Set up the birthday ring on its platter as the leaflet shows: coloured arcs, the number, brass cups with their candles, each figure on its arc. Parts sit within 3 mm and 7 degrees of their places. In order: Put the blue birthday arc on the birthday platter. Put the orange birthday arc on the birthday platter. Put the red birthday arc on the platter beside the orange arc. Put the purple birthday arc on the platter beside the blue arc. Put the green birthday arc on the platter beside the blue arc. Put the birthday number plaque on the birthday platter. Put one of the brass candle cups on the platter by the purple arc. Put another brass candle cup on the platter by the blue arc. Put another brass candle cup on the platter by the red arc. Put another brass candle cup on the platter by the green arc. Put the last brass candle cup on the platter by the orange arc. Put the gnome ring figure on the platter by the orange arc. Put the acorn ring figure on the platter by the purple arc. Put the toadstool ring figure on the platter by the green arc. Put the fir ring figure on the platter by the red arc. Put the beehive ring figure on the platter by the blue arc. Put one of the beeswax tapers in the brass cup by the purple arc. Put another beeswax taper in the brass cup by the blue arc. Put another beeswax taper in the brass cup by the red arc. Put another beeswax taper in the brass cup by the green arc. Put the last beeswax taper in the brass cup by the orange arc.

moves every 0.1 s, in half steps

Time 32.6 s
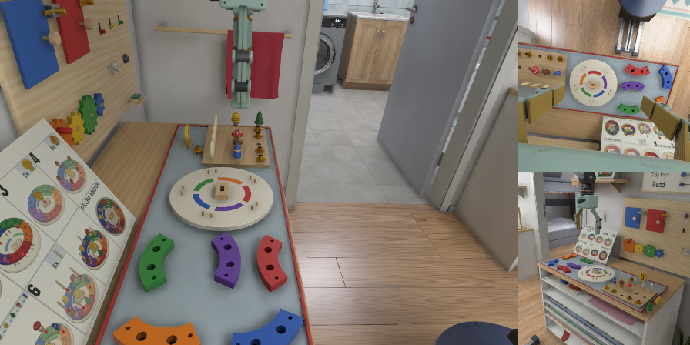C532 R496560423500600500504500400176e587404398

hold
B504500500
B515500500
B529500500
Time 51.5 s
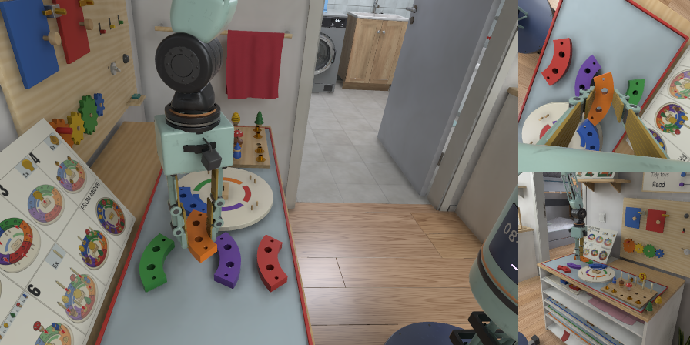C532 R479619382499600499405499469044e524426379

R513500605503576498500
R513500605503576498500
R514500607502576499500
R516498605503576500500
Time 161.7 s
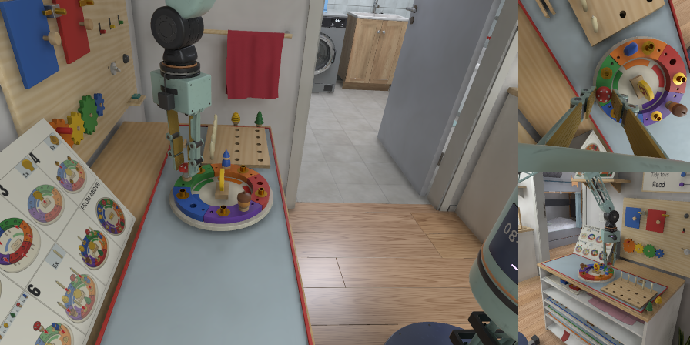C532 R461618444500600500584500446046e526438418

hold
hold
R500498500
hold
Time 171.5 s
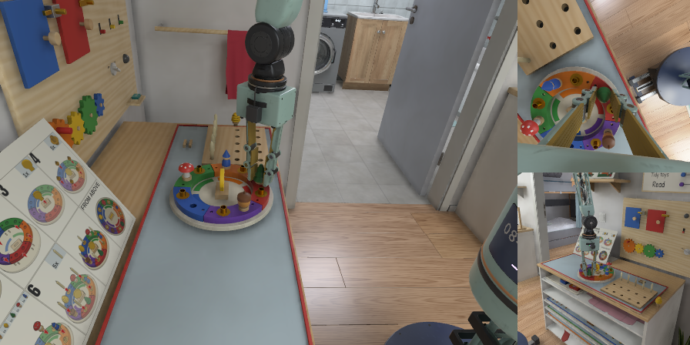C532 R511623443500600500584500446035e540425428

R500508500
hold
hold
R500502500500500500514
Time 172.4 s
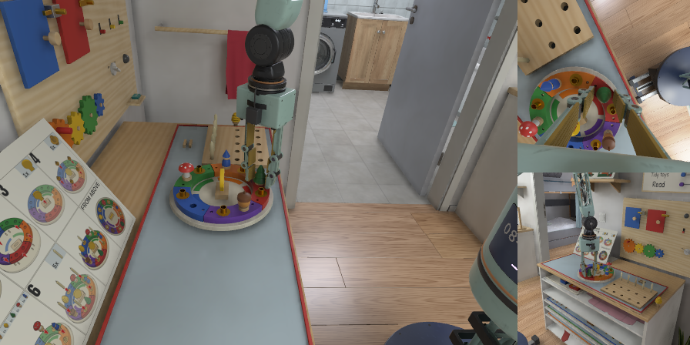C532 R511624443500600500584500446050e539426428

hold
R500496500
R500490500
R500482500
R500464500
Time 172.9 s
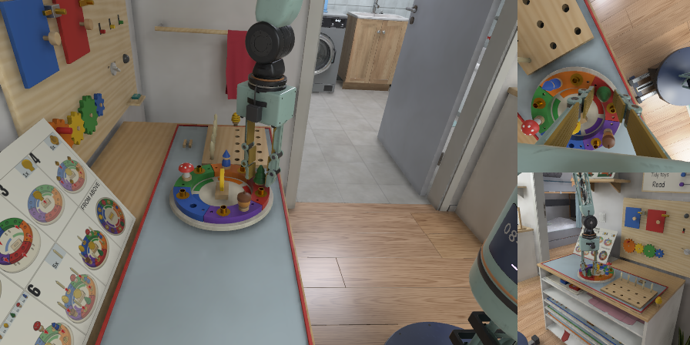C532 R511622443500600500584500446050e541424428

R500442500
R499432506
R496438515
R493456535499502498500
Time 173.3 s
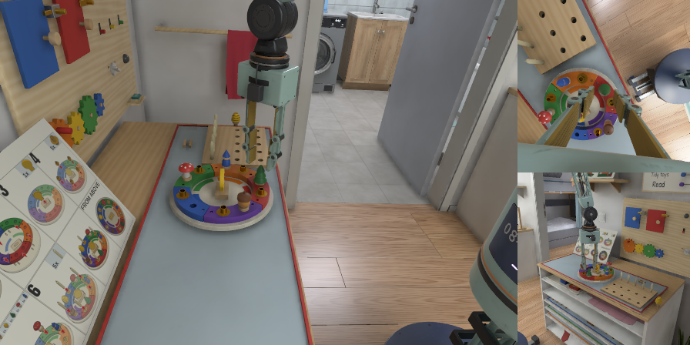C532 R511609445499600500584501446050e548414425

R490478557499504498500
R485494583499506498500
R479500603500508500500
R478500615502508499500
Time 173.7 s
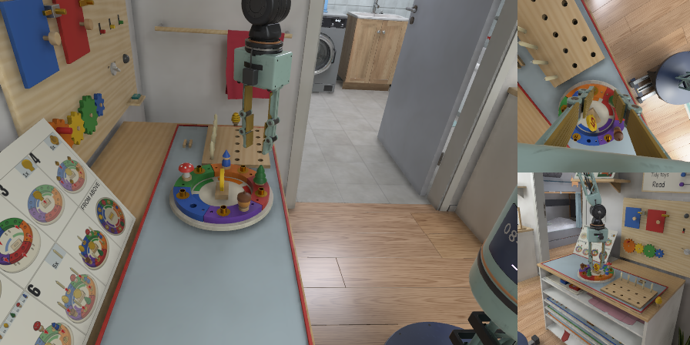C532 R507606461500600499582500443050e551415433

R479502620503508500500
R476502622503508500500
R479502623503508500500
R477502624504508502500
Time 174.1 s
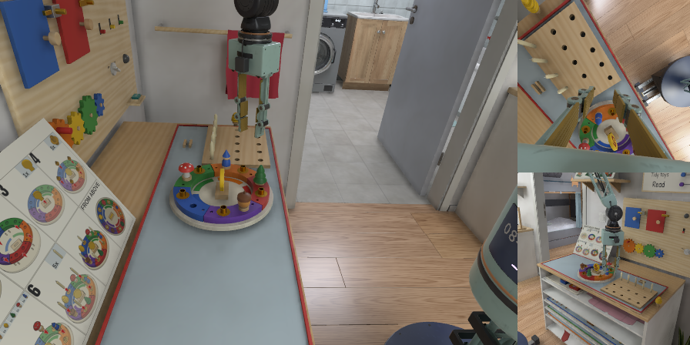C532 R503606486501600498578498438050e554423447

R477502624504508502500
R476500622504506502500
R476502622504508502500
R479502623507508502500
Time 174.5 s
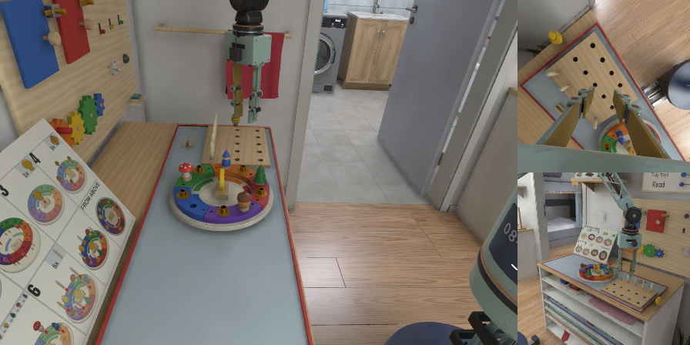C532 R498605512501600497575497434050e555434460

R476502622507508502500
R476502622505508504500
R476504622504508502500
R478506618504508502500
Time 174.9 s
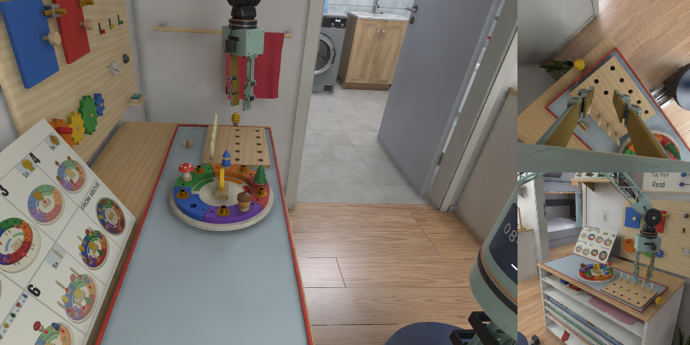C532 R493605538501600498571497430050e556449472

R477508614507508502500
R482518597507506502500
R485534573505504504500
R488550548
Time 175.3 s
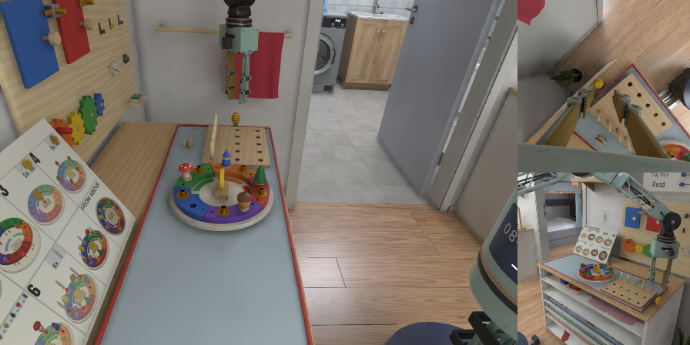C532 R489609558501600497568497427050e556467482

R493556528507502502500
R496550511
R497534500
R499516498
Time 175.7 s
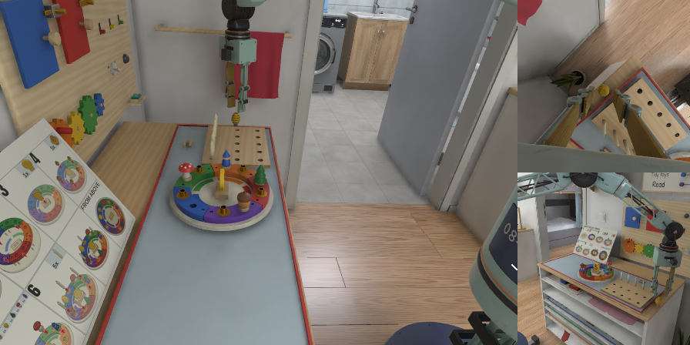C532 R489619562501600499567499426050e555475484

hold
R498502501501500502500
hold
hold
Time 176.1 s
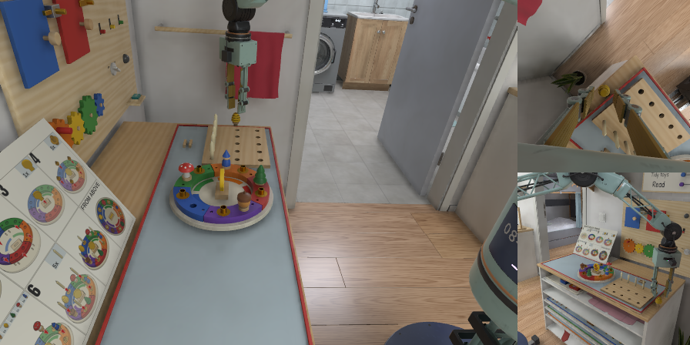C532 R488619562500600500567500426050e555475484

hold
hold
R499508498
R499516498
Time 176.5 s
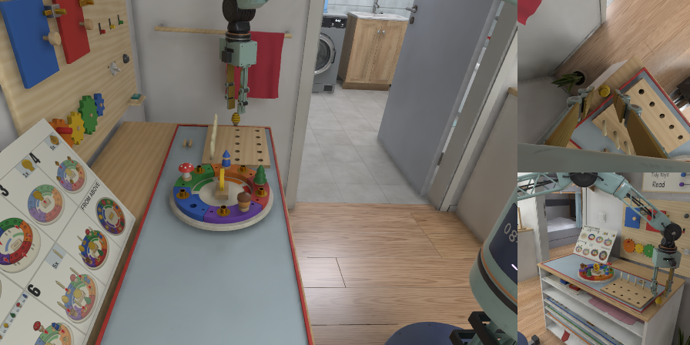C532 R488620562500600500567500426050e555475484

R499530498
R500538500
R500542500
R500538500
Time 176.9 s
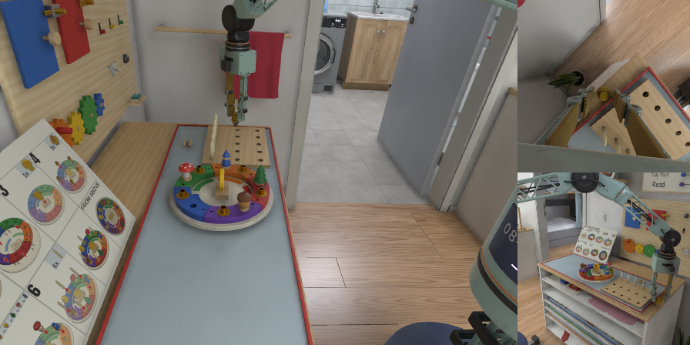C532 R488628562500600500567500426050e554481485

R500524500
R500514500500500500480
hold
hold
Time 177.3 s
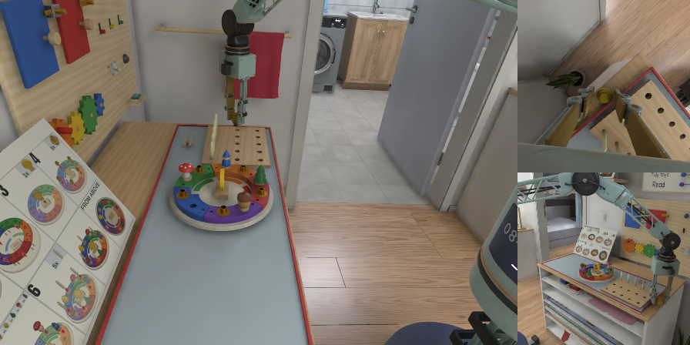C532 R488631562500600500567499426046e553483486

hold
hold
hold
R500500500500500500490
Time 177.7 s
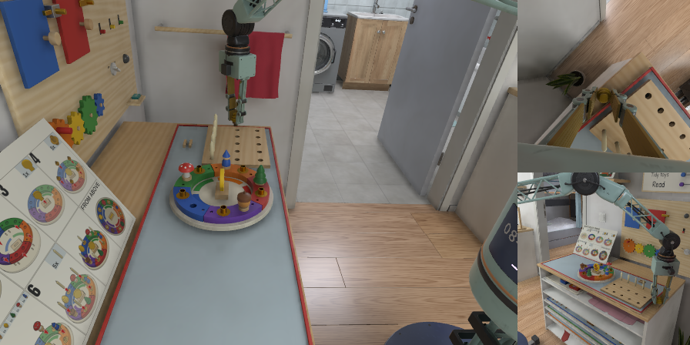C532 R488631562500600500567500426034e553483486

R500500500500500500490
R500498500500500500490
R500488500
R499474498
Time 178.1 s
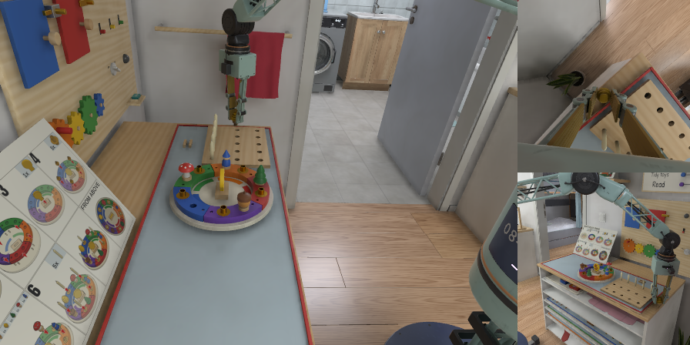C532 R488629562500600500567500426034e553482486

R499448488
R497426475
R494410448
R492414422
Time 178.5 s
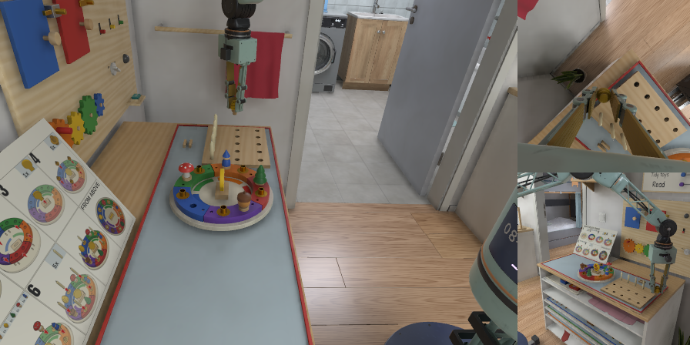C532 R487614554499600501567502426034e554467481

R487434395
R484456377
R484482370
R484494367
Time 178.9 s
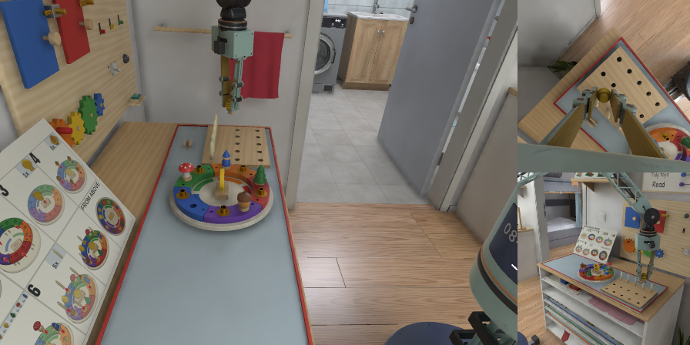C532 R484606528499600502567502426034e552447467

R483500369
R481502367
R483500369
R485500369
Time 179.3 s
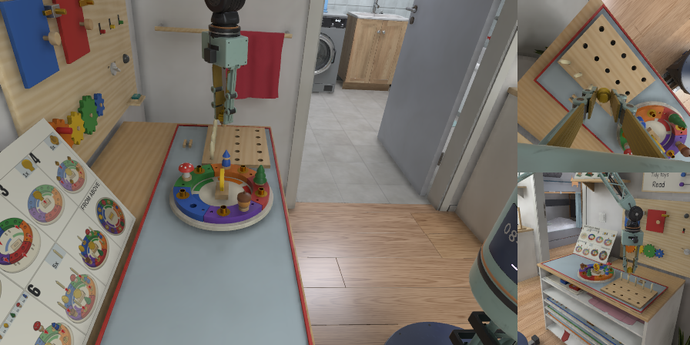C532 R481606501499600502567502426034e546437452

R484500367
R483502369
R483502369
R484500367
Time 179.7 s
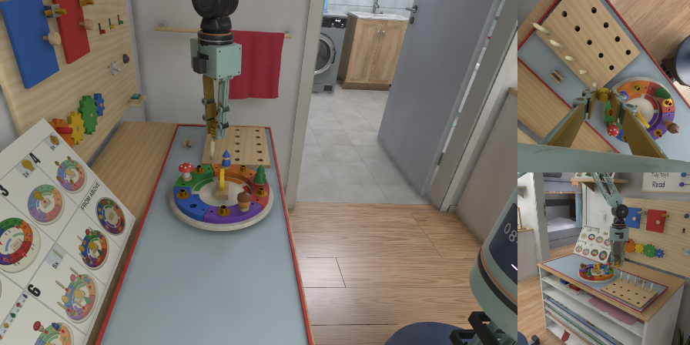C532 R477606473500600501567501426034e541429436

R483500369
R484500370
R483502369
R483500369
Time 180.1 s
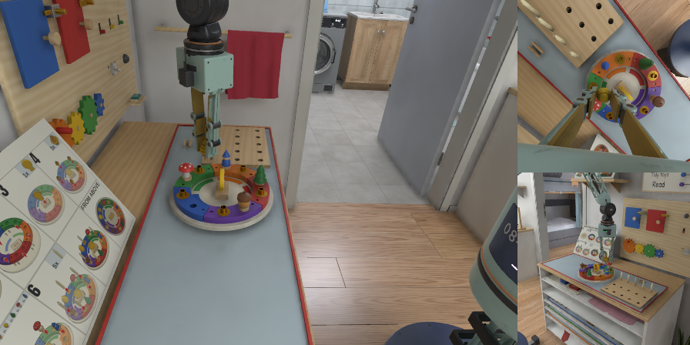C532 R474606445500600501567501426034e536425420

R482500371
R485500375
R486502391
R489506414
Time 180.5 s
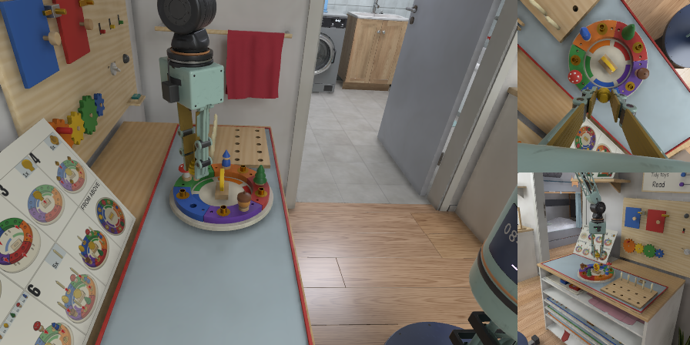C532 R471606421500600502567501426034e532422403

R491518444
R495532469
R499546488
R500550497
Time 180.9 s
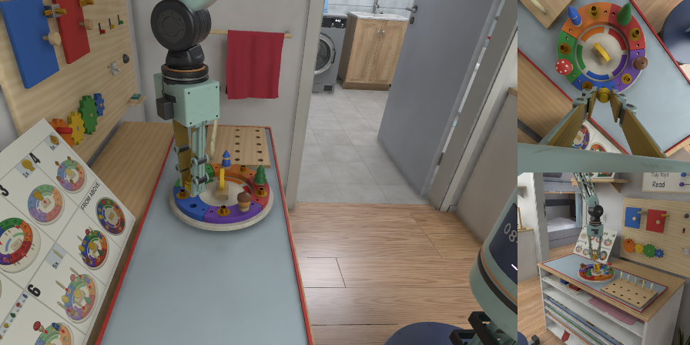C532 R470613415501600500567499426034e528426399

R498536501
R500520500
R500508500
hold
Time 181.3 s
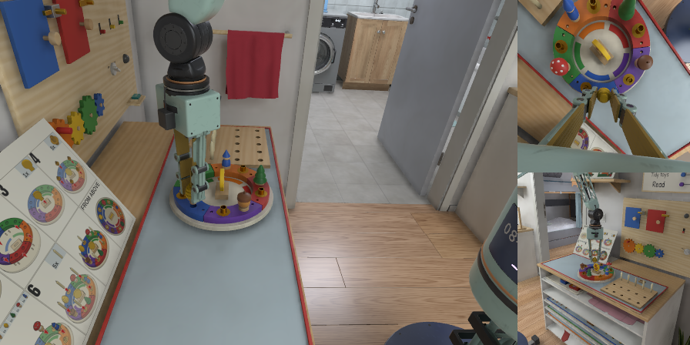C532 R470617415500600500567500426034e525430400

R500502500
R500500500
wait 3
R500502500
R500506500
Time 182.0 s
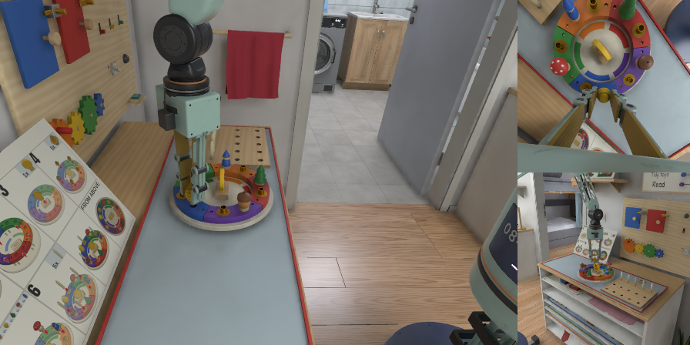C532 R470618415500600500567500426034e525430400

R500510500
R500512500
R500512500
R500510500
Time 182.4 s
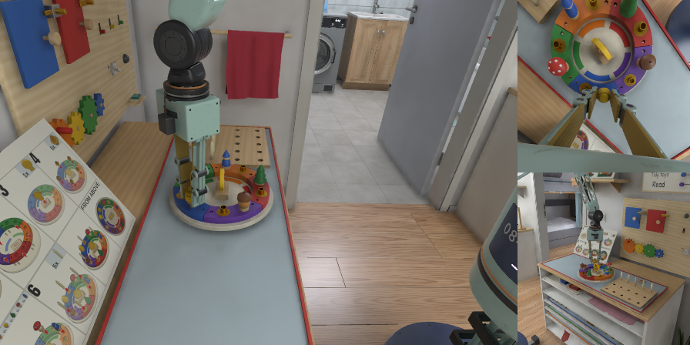C532 R470620415500600500567500426034e524432401

R500510500501500502500
R500510500
R500510500
R500510500
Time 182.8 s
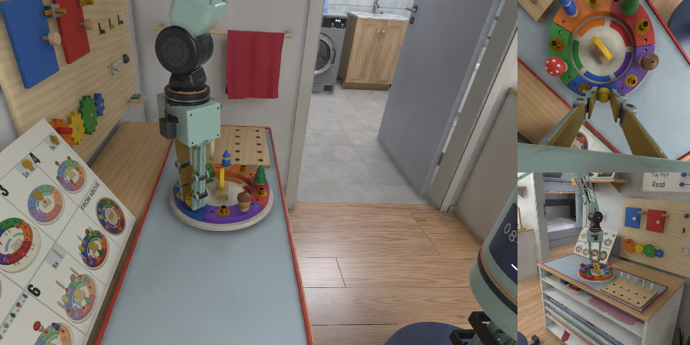C532 R470622415500600500567500426034e523433401

hold
hold
R500502500500500500514
hold
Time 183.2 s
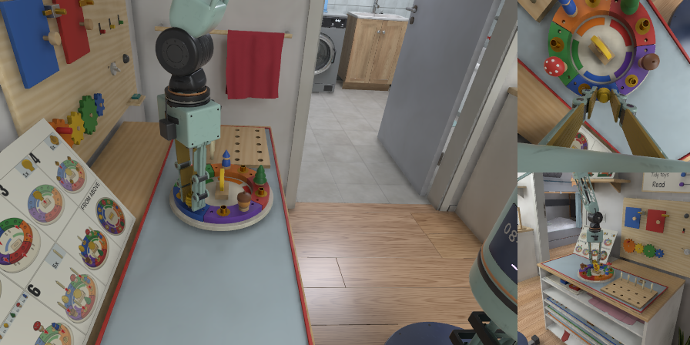C532 R470623415500600500567500426039e523434401

hold
hold
R500498500
R500496500
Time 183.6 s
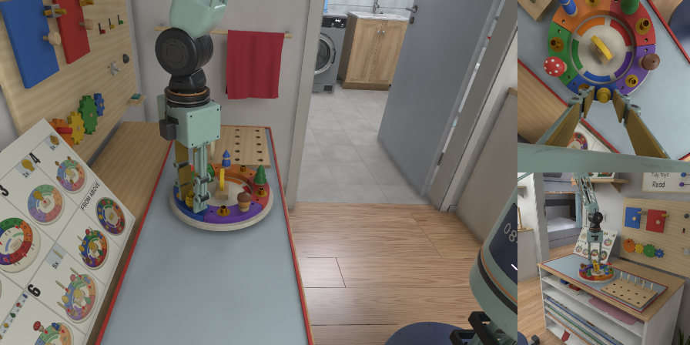C532 R470623415500600500567500426048e523434401

R500494500
R500488500
R500476500
R500454500
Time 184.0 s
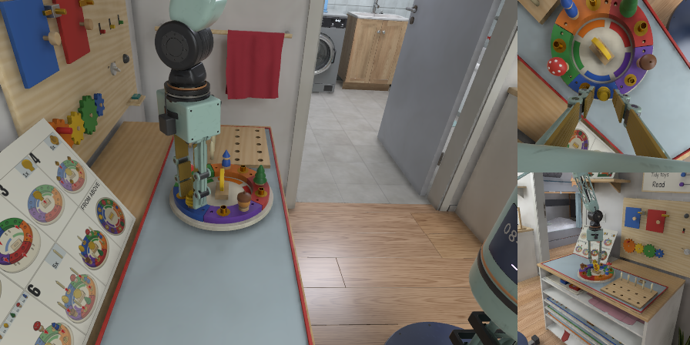C532 R470619415500600500567500426048e524432400

R501440504500500500477
R502442516
R502458533
R501480559
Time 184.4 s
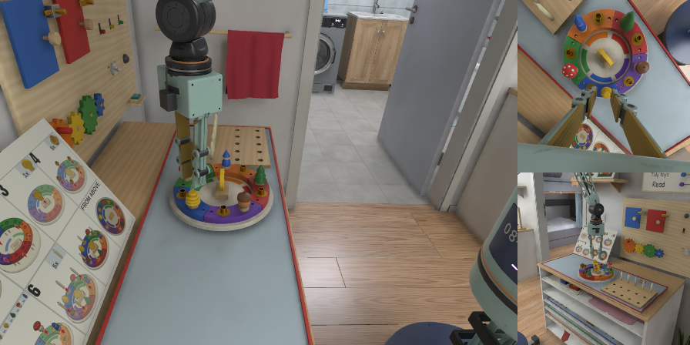C532 R470608420499600500567501426029e530423401

R503494582
R504500604
R507500614
R506500620
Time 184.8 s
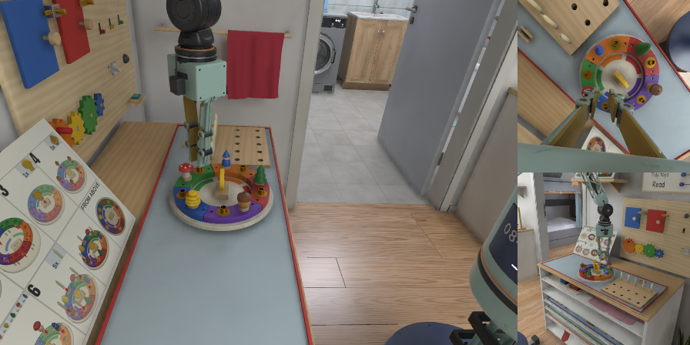C532 R471608442500600499567499426025e533426415

R508502621
R508502621
R506500620
R506500612
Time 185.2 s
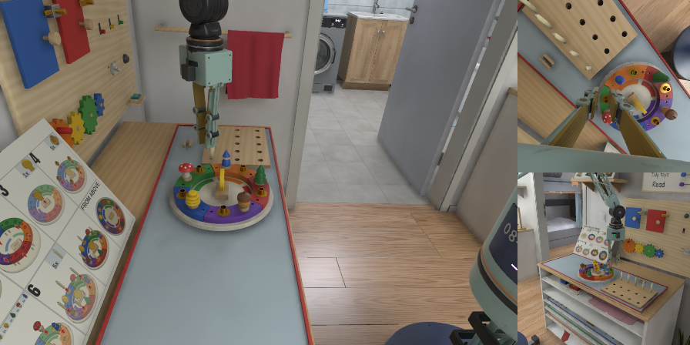C532 R473608467500600499567499426025e537431431

R506502602
R503508582
R502510560
R501512532
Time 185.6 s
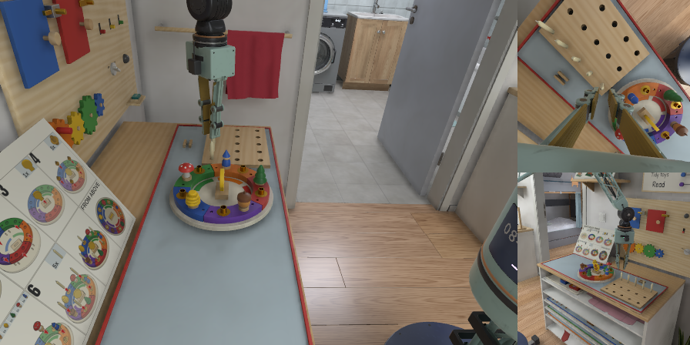C532 R474609483500600499567499426025e539436441

R501512514
R500508503
R500504500
hold
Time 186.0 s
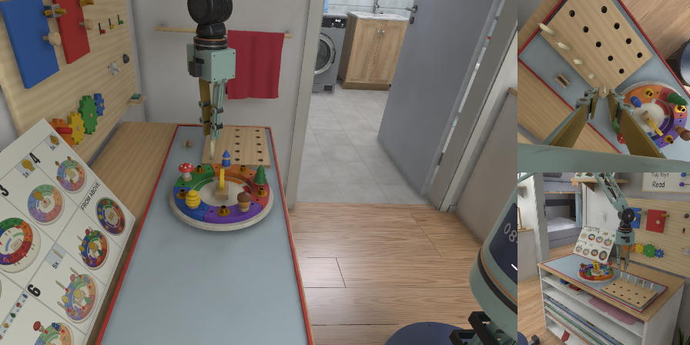C532 R474611484500600500567500426025e539437442

hold
hold
R500508500
R500518500
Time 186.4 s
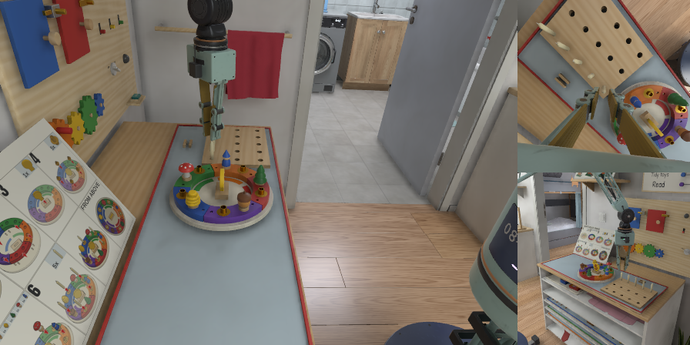C532 R474612484500600500567500426025e539437442

R500534500
R500542500
R500546500
R500542500500500500500
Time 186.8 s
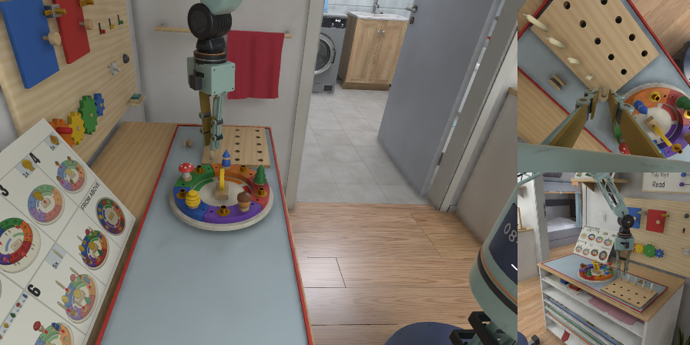C532 R474621484500600500567500426025e536443444

R500528500
R500516500500500500483
R500504500
hold
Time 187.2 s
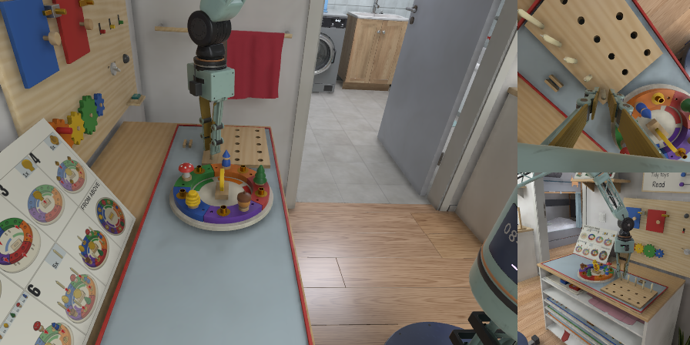C532 R474624484500600500567499426017e535446445

hold
hold
hold
R500500500500500500495
hold
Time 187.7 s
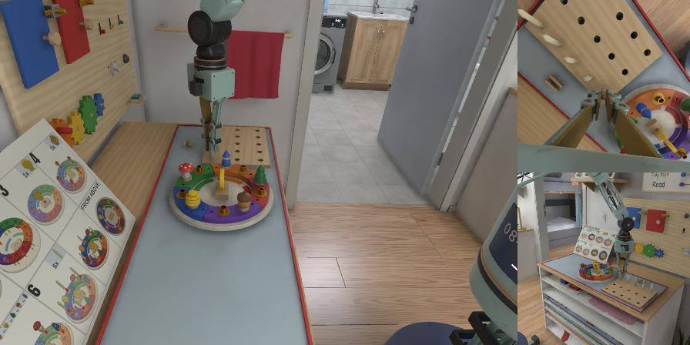C532 R474624484500600500567500426010e535446445

R500498500
R500490500
R500476497
R502452489
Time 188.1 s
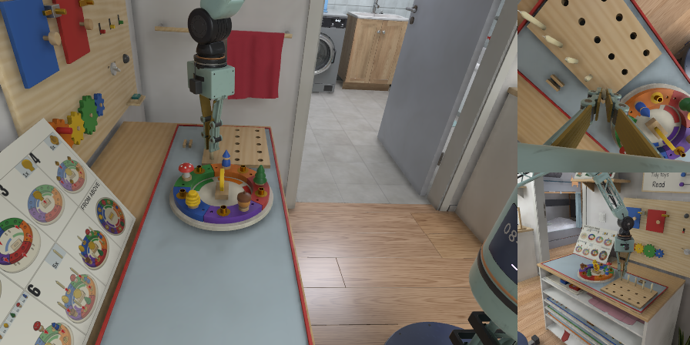C532 R474621484500600500567500426010e535444444

R505430476
R510416456
R514418432
R518432407
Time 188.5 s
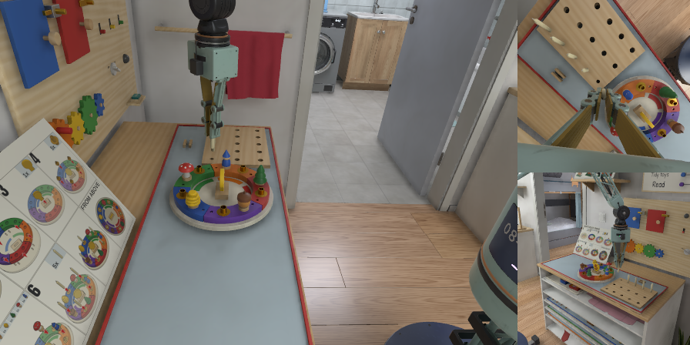C532 R476605475499600501567501426010e541429436

R522450389
R524474378
R525490375
R525500375
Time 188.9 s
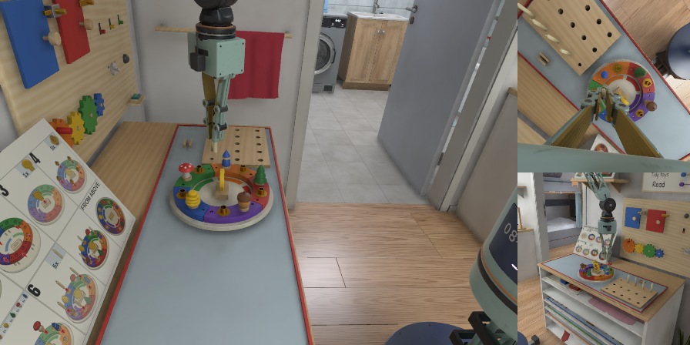C532 R480598451499600502567502426010e542417420

R527500375
R526500377
R524502381
R520504393
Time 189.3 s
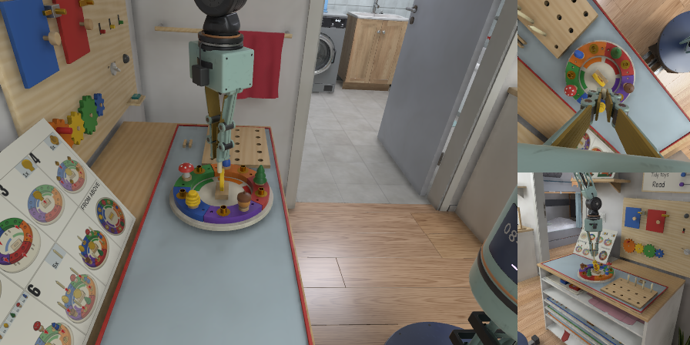C532 R486598425499600502567502426010e542411405

R518508410
R514520435
R509532461
R503542483
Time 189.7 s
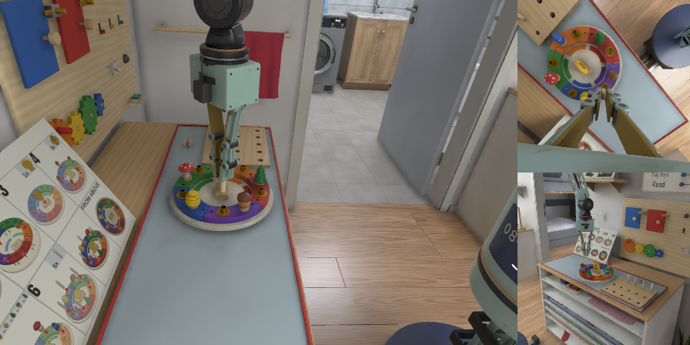C532 R489602411500600501567501426010e539411396

R501544494
R500532500
R500518500
R500508500
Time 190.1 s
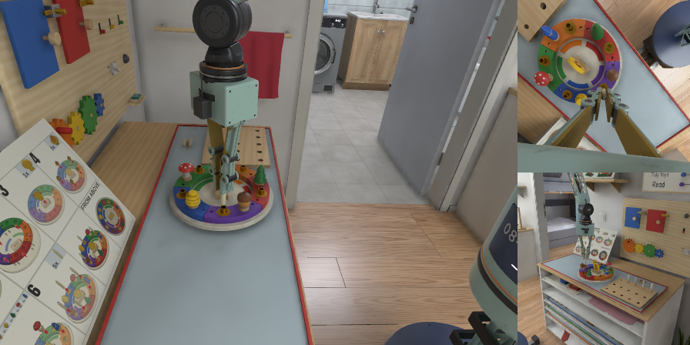C532 R489609410501600500567499426010e535416398

hold
R500502500
hold
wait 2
R501504502
